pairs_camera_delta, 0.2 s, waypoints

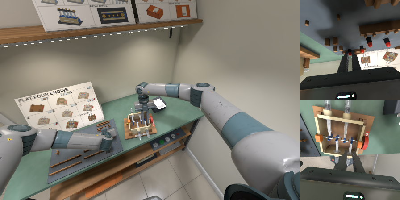R -31 158 824, 5 88 48, 97 -15 17, 21. L -339 216 872, -35 -9 93, -90 29 -31, 12. Base. Head -13 43. Camera 787, 0 -73 -69

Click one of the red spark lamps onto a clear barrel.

R: position x=+0 y=+0 z=+0 | L: position x=+3 y=-11 z=-12 rotation rx=-1.1 ry=-1.0 rz=+1.4 grip=-12
